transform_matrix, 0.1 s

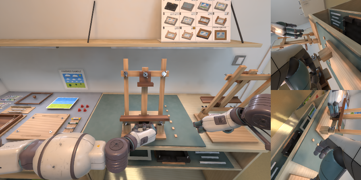R 587 -382 1002, 45 -43 -78, 33 89 -31, 78, tips 21 9 153, 34 107 155, 9 107 154. L 644 -49 975, 97 1 -25, -1 100 0, 3, tips 25 -41 133, 27 -74 136, 8 -55 84. Base. Head 0 30. Camera 217 0 1443, 87 0 -50, 0 -100 0
right matrix: -0.834 0.325 0.446 0.587 0.116 0.893 -0.434 -0.382 -0.539 -0.310 -0.783 1.002; gripper: 0.078; thumb: 0.021 0.009 0.153; index: 0.034 0.107 0.155; middle: 0.009 0.107 0.154
left matrix: -0.255 -0.006 0.967 0.644 0.001 1.000 0.006 -0.049 -0.967 0.003 -0.255 0.975; gripper: 0.003; thumb: 0.025 -0.041 0.133; index: 0.027 -0.074 0.136; middle: 0.008 -0.055 0.084
base: 0.000 0.000 0.000
head: 0.001 0.525

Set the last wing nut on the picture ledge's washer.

right matrix: -0.834 0.325 0.446 0.587 0.116 0.893 -0.434 -0.382 -0.540 -0.310 -0.783 1.002; index: 0.034 0.108 0.155
left matrix: -0.253 -0.006 0.968 0.645 0.001 1.000 0.007 -0.050 -0.968 0.003 -0.253 0.976; gripper: 0.000; thumb: 0.025 -0.043 0.132; index: 0.027 -0.071 0.135
